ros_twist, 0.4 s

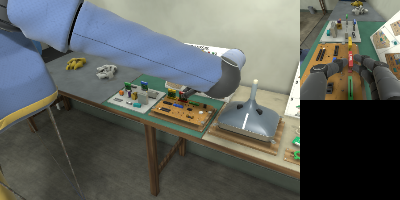R 835 -186 845, -9 75 -65, 99 11 -2, 12, tips 0 -17 176, 15 19 178, -15 16 177. Base. Camera -98 -829 1520, 60 60 -53, 67 -74 -6

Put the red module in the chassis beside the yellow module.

twist: {linear: {x: 0.001, y: 0.000, z: 0.059}, angular: {x: 0.00, y: 0.00, z: 0.00}}
gripper: {position: 0.017}
thumb: {thumb_x: 0.000, thumb_y: -0.008, thumb_z: 0.003}
index: {index_x: 0.000, index_y: 0.000, index_z: 0.000}
middle: {middle_x: 0.000, middle_y: 0.007, middle_z: 0.002}
cmd_vel: {linear: {x: 0.000, y: 0.000}, angular: {z: 0.000}}
